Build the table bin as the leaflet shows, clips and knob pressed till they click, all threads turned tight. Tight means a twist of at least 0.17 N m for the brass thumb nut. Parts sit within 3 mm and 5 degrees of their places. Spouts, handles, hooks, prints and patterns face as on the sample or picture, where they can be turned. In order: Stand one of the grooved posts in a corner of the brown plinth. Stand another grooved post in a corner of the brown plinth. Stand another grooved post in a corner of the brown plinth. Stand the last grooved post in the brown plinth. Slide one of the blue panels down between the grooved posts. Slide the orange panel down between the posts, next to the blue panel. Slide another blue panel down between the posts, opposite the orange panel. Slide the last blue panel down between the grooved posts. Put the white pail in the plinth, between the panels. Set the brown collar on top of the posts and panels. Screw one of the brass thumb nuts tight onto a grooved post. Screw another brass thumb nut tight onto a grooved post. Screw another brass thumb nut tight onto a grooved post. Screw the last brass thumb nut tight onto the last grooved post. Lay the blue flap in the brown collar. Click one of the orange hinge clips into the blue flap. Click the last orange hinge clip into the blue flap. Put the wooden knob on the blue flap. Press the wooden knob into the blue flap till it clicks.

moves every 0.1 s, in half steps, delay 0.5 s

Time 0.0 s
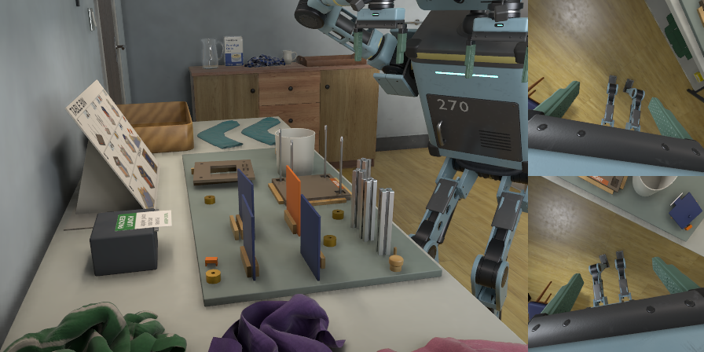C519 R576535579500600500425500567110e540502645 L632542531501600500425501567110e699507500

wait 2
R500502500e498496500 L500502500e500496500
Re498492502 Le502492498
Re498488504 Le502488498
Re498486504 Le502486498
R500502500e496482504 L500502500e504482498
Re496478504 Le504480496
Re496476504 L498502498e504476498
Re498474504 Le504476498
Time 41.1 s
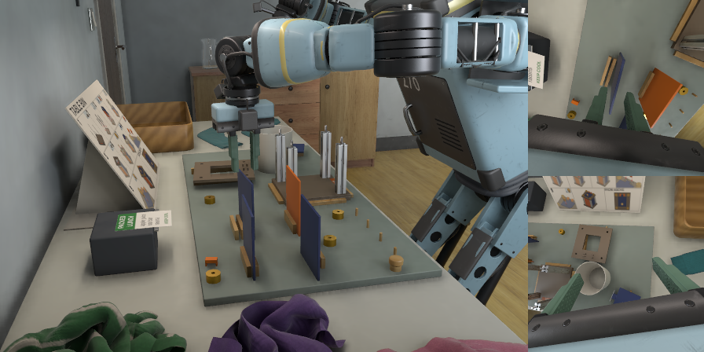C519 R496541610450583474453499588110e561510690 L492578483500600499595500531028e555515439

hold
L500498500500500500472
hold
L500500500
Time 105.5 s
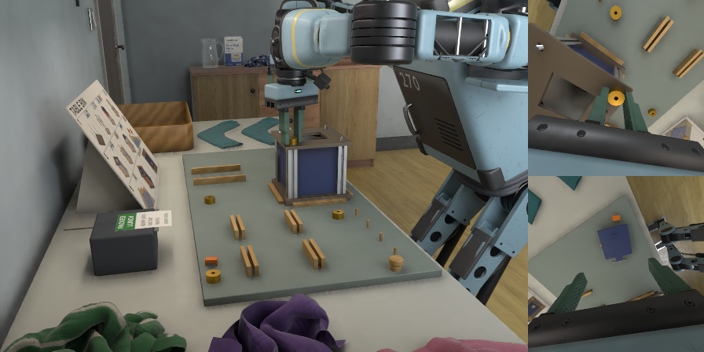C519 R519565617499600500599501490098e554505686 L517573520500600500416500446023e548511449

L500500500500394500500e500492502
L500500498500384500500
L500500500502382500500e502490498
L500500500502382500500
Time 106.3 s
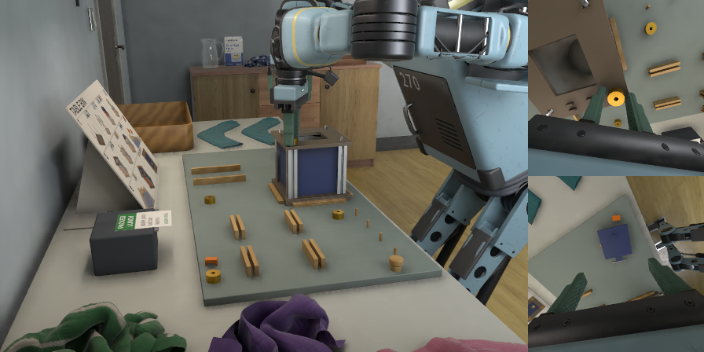C519 R519565617499600500599501490098e554505686 L517573519500600500478500402032e548509450

L500500500500382500500e500494502
L500500500500382500500
L500500500500382500500e500490504
L500500500502382500500
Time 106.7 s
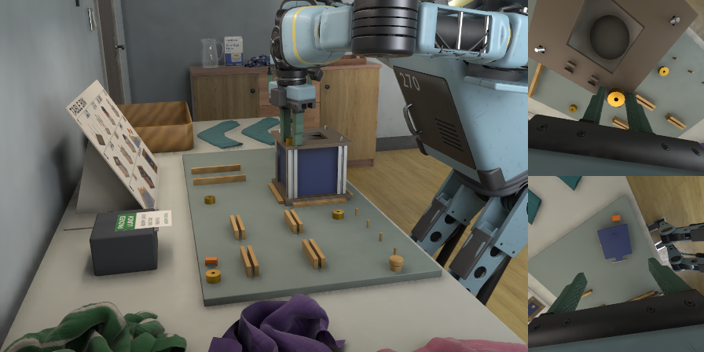C519 R519565617499600500599501490098e554505686 L517573519500600500562500422032e548507450

L500500500502380500500e502488500
L500500500500380498500
L500500502500382498500e500486506
L500500500500382500500
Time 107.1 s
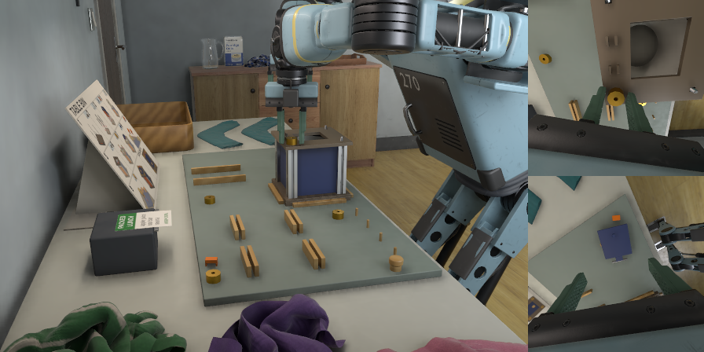C519 R519565616499600500599501490098e554505686 L517573519500600499600500500032e548506450

L500498500500382500500
L500500500500382500500e502488500
L500500500500382500500
L500500500502382500500e502486504
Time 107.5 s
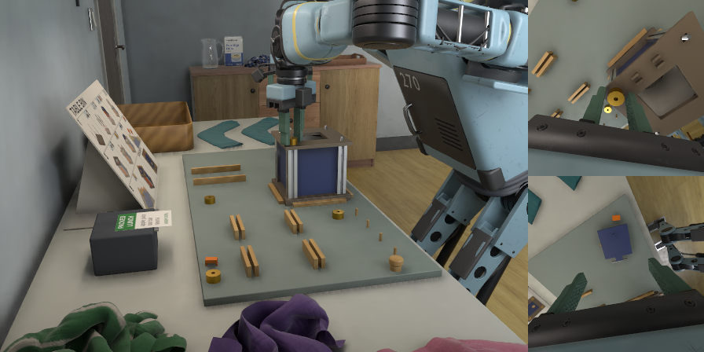C519 R519565616499600500599501490098e554505686 L517573519500600500563500578032e549504450

L500500500502380500500
L500500500500380500500
L500502500500382500500e500486506
L498500500500382500500
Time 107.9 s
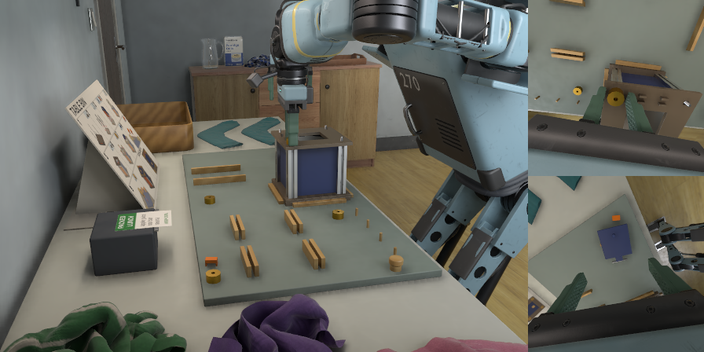C519 R519565616499600500599501490098e554505686 L517573519500600499479501598032e549501451

L500498500500404500500
L500500500502450500500
L500500500502486500483
hold
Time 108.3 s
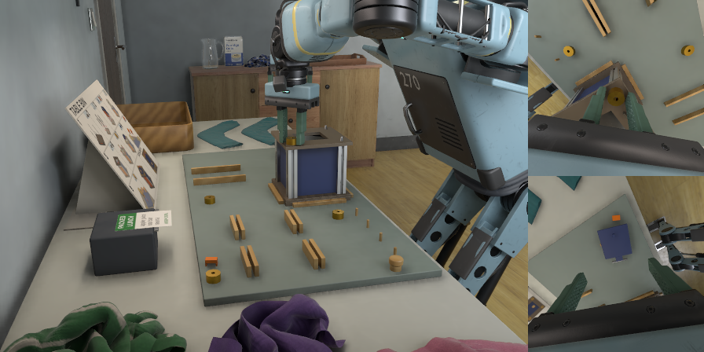C519 R519565616499600500599501490098e554504686 L517573519500600500411500545032e549499452

hold
hold
L500500500500522500500e500496504
L500500500498570500500
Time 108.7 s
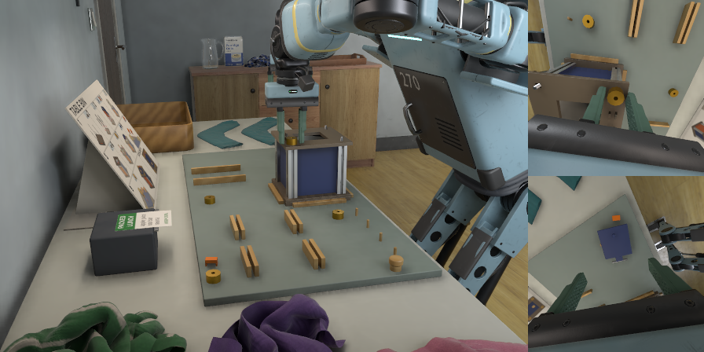C519 R519565617499600500599501490098e554504686 L517573519500600500400500491032e549497452

L500500500498606502500
L500500500500616502500e498512498
L498500500500618502500
L498500500500618502500
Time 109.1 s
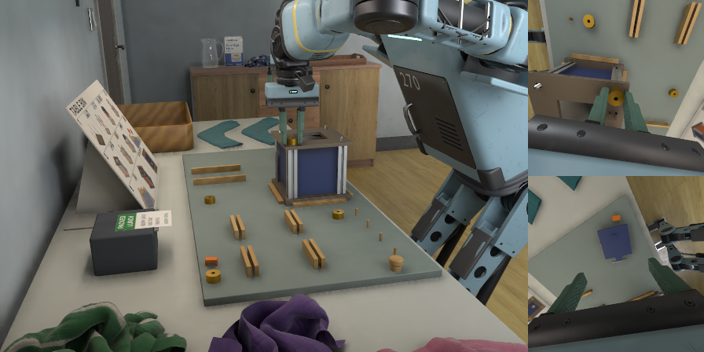C519 R519565617499600500599501490098e554505686 L517573519500600500400500493024e549497452

L498500500500618502500e498510500
L498500500500620502500
L498500500500620502500
L498500500500618502500e500508496
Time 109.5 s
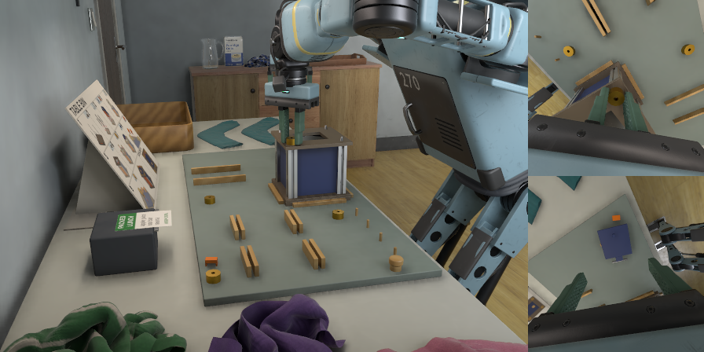C519 R519565616499600500599501490098e554505686 L517573519501600500423500564024e549499452

L498500502500618502500
L498500502500618502500e500506496
L498500502502618502500
L500500502502620502500e500506498
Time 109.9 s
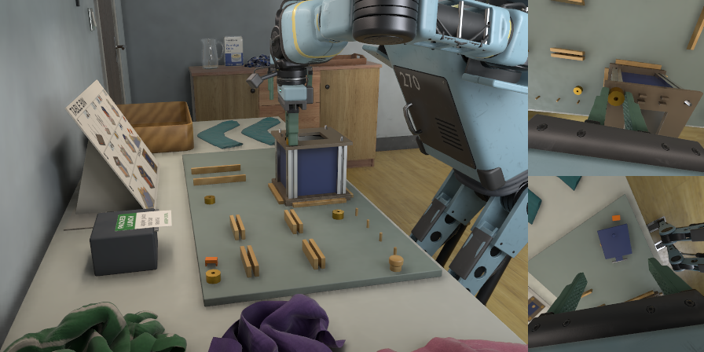C519 R519565617499600500599501490098e554504686 L517573519501600500502500600024e549502451

L500500502502620502500
L500500502502618500500
L500500502502618500500e500508498
L500500502502620500500
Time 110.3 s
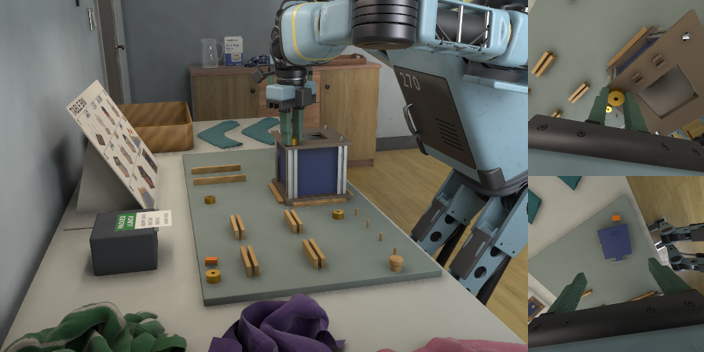C519 R520565616499600500599501490098e554505686 L517573519501600499579500562024e548504451

L500500502502620500500
L500500502502618500500e500510496
L500500502500618500500
L500500502500620500500e500504498
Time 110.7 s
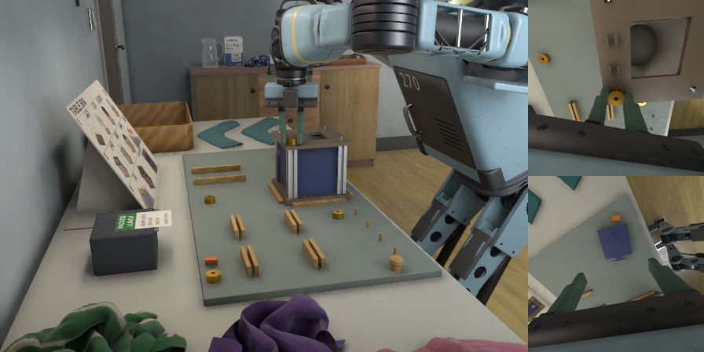C519 R519565616499600500599501490098e554505686 L517573519500600499597499477024e548506450

L500500500500620500500
L500502500500618500500e500502500
L500502500500618500500
L500502500500618500500
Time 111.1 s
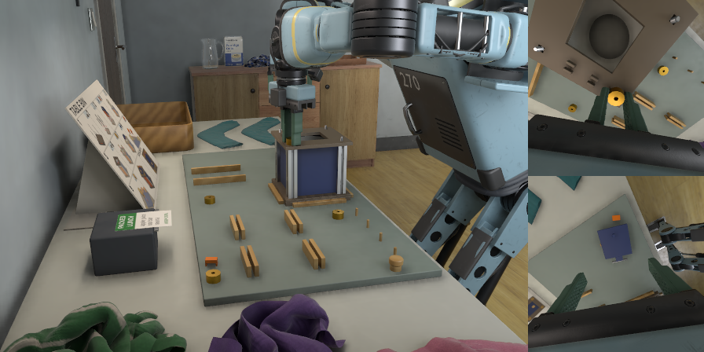C519 R519565616499600500599501490098e554505686 L517573519500600499544499410024e548508450

L500502500500596500500
L500502500500550500500e500498500
hold
hold
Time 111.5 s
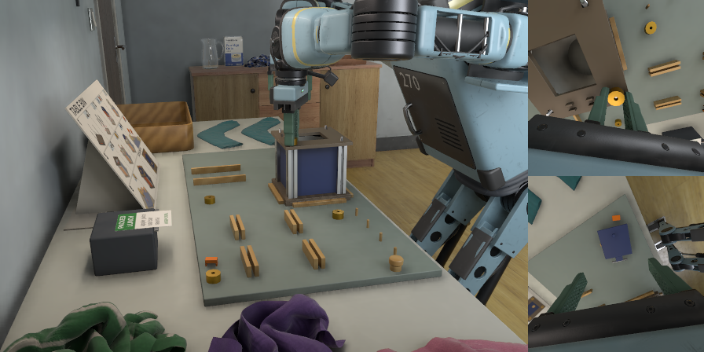C519 R519565617499600500599501490098e554505686 L517573519500600500457500410024e548509450

L500500500500500500510
L500500500500500500509
hold
hold
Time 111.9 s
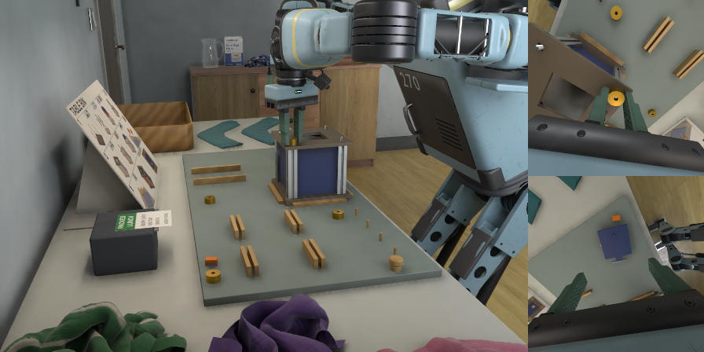C519 R520565617499600500599501490098e554505686 L517573519500600500416500446024e548510449

L500500500500494500500
L500500500500454500500
L500500500500410500500
L500500500500388500500e500494502
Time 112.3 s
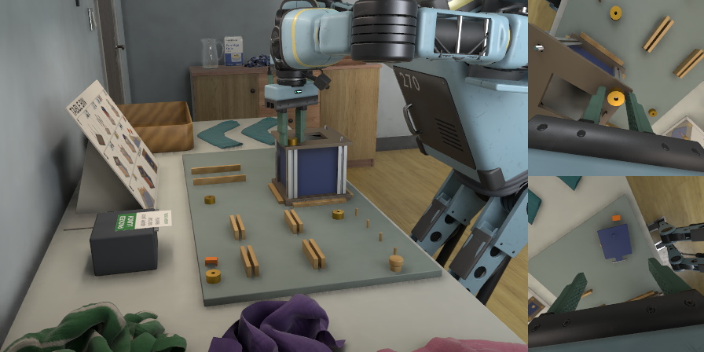C519 R519565617499600500599501490098e554505686 L517573519500600500416500446033e548510449

L500500500500382500500
L500500500500380500500e500492502
L500502500500382500500
L500500500500382500500e502490498
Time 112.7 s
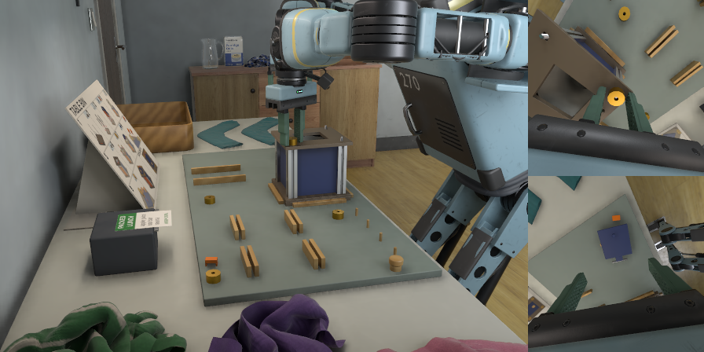C519 R519565617499600500599501490098e554505686 L517573519500600500431500428033e548510449

L500500500502382500500
L500500500500382500500
L500500500500382498500e500492502
L500498500500380500500
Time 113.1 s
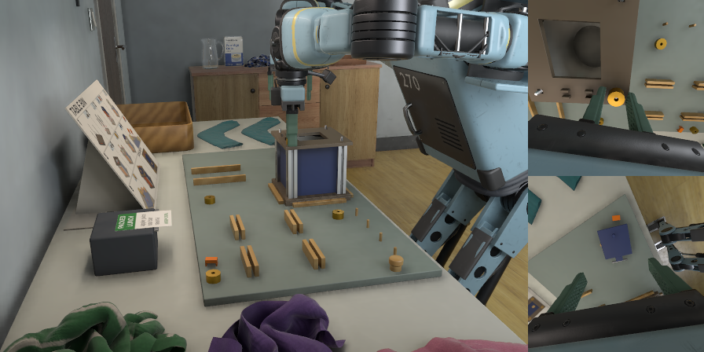C519 R519565617499600500599501490098e554505686 L517573519500600499512499401033e548509450

L500500500500380500500e502486500
L500500500500382500500
L500500500500382500500
L500500500500382500500e500494502
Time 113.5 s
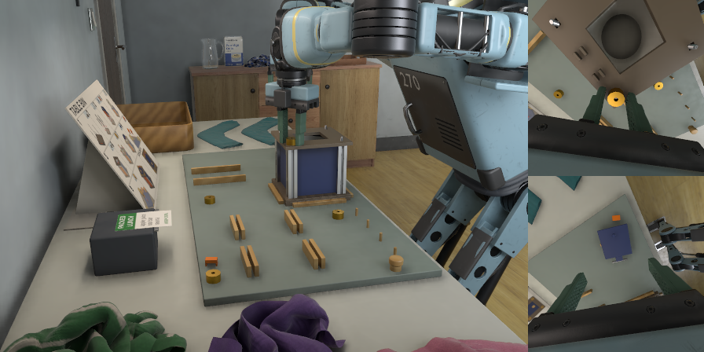C519 R519565616499600500599501490098e554505686 L517573519500600500585500447033e548508450

L500500500500382500500
L500500500502380500500e502486502
L500500500502382500500
L500500500500382500500
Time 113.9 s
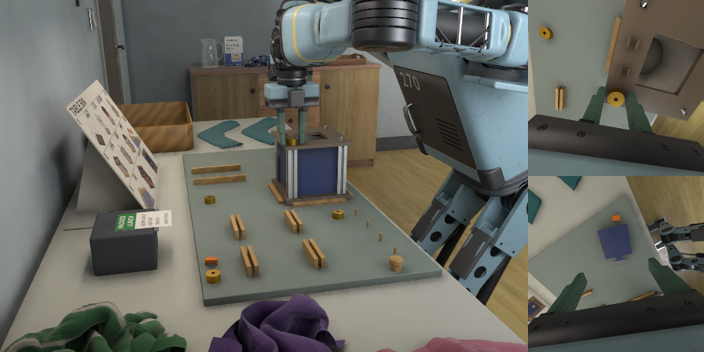C519 R519565617499600500599501490098e554504686 L517573519500600500595500533033e548505450

L500500500500382498500e500488506
L500500500500382500500
L500500502500382500500
L500500500502380500500e502484504
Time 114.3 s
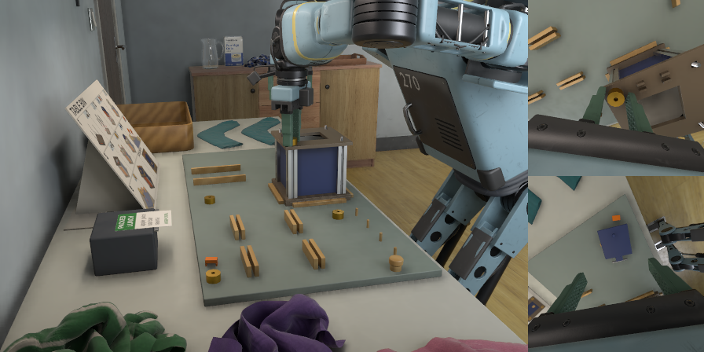C519 R519565617499600500599501490098e554505686 L517573519500600500534500594033e549503450

L500500500502380500500
L500498500500382500500
L500500500500388500500
L500500500500426500500
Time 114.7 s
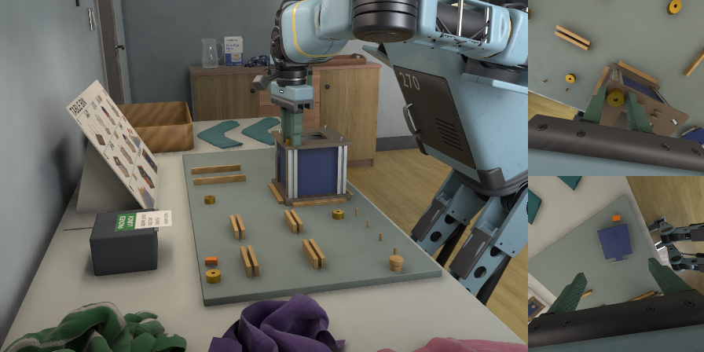C519 R519565617499600500599501490098e554505686 L517573519500600499449501586033e549501451

L500500500500472500483e502494500
hold
L500500500500500500500
hold
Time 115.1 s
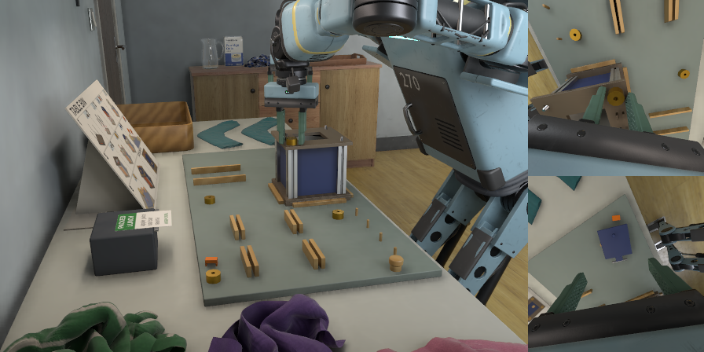C519 R519565617499600500599501490098e554505686 L517573519500600500401500514033e549498452

L500500500500504500500
L500500500500538500500
L500500500500576500500e500506498
L500500500500592500500
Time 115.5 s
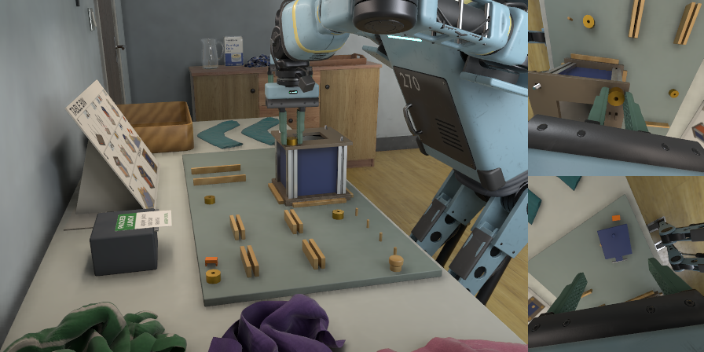C519 R519565617499600500599501490098e554505686 L517573519500600500400500491024e549497452

L500500500500596500500
L498500500500598500500e498512498
L498500500500598500500
L498500500500598500500
L498500500500594502500e500504498
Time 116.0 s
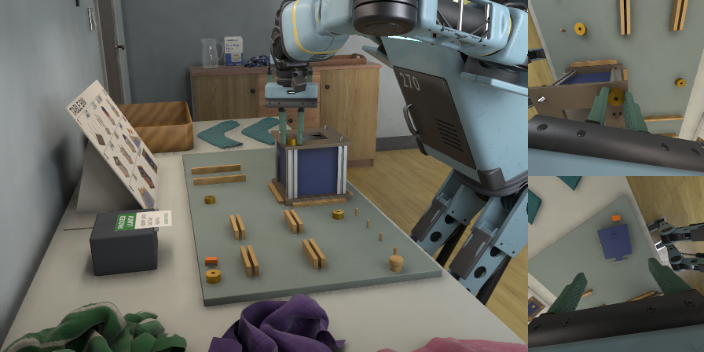C519 R519565617499600500599501490098e554505686 L517573519500600500402500520024e549498452

L498500500500562502500
L502500502500526500500
L502500502500510500500
hold
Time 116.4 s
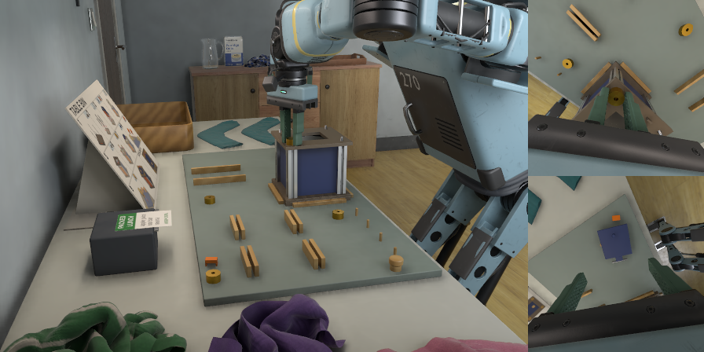C519 R520565617499600500599501490098e554505686 L517573519500600500440500580024e549501451

L502500502500506500510
hold
L500500500
hold
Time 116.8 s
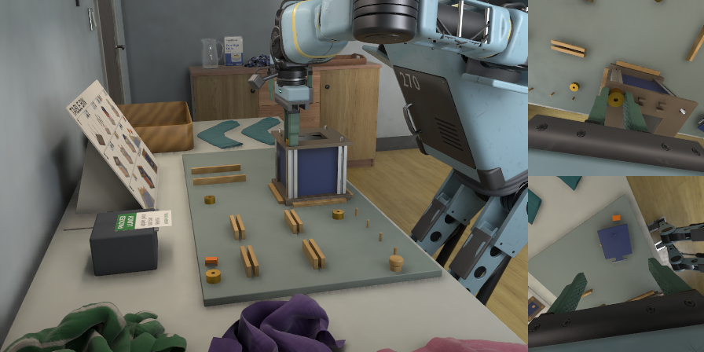C519 R519565617499600500599501490098e554504686 L517573519500600500478500598024e549501451

L500500498500500500500
L500488498
L504472494
L524468474
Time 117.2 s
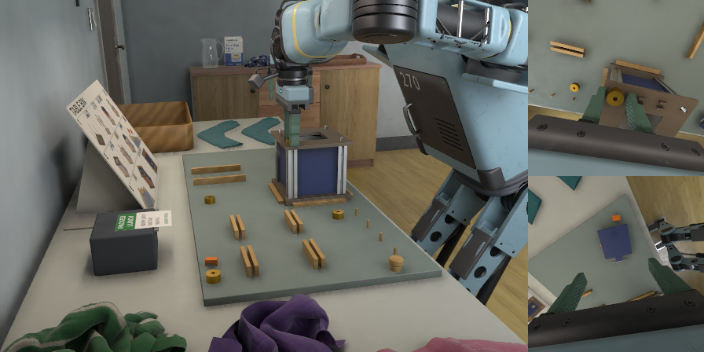C519 R519565617499600500599501490098e554504686 L517573520500600500481500598033e549501451

L546474450500500500504
L555498442
L555528446
L552562450e534528449
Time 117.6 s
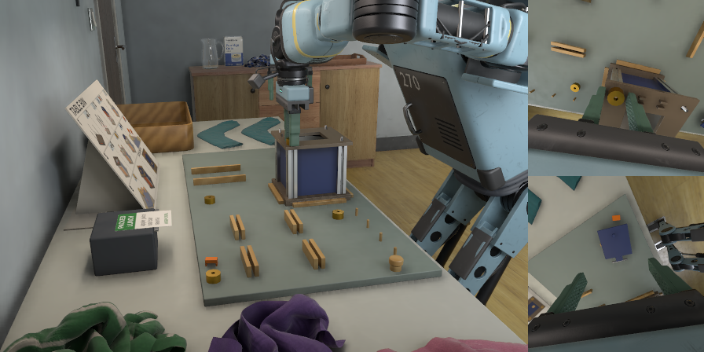C519 R519565616499600500599501490098e554504686 L517572519500600500481500598033e549501451

L550586450e532538452
L548594452e530544458
L542590457e525546468
L526570474
